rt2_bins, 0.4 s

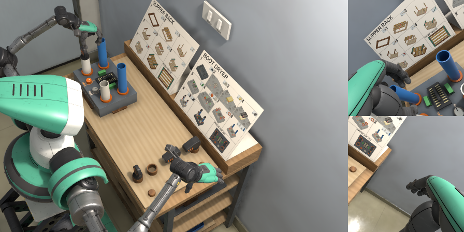R 431 -412 1105, 0 0 -100, 100 0 0, 96, tips 15 -12 123, 21 106 124, 4 106 125, -13 107 122, -28 104 102. L 419 436 1106, 2 1 -100, -100 -1 -2, 41, tips 15 -19 124, 24 -74 125, 7 -75 125, -10 -40 65, -21 -39 59. Base. Camera -104 -943 2378, 38 51 -77, 84 -54 5

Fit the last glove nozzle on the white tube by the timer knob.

0 128 128 128 128 128 128 0 128 128 128 128 128 128 128 128 128 128 128 128 128 128 128 130 55 109 127 128 132 147 128 128 128 128 128 128 128 128 128 128 128 128 128 128 128 128 128 128
